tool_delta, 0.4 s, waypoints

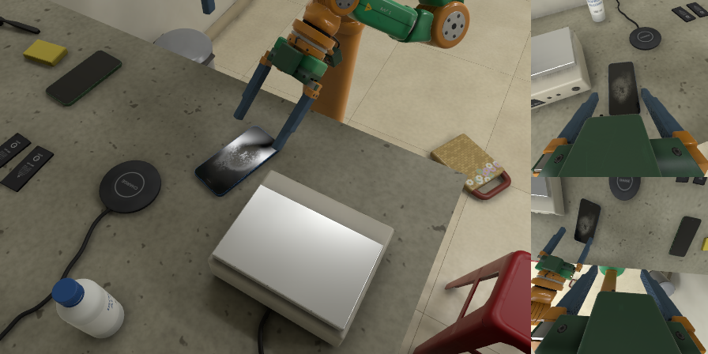R -127 347 535, 0 100 0, -86 0 51, 80. L -21 515 427, -51 70 -50, -69 1 72, 80. Camera 572, -2 84 54, 100 2 0

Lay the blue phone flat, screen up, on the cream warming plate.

R500500500500500500500 L503511507499499500500
